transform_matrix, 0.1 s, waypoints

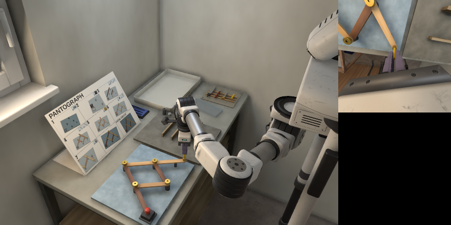R 588 94 105, -1 -1 -100, 38 -92 0, 6. Camera 227 890 928, 39 -71 -59, -87 -48 1
matrix: 0.924 0.383 -0.012 0.588 0.383 -0.924 -0.006 0.094 -0.013 0.000 -1.000 0.105; gripper: 0.006

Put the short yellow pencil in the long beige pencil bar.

matrix: 0.924 0.383 -0.008 0.588 0.383 -0.924 -0.012 0.094 -0.012 0.008 -1.000 0.094; gripper: 0.004
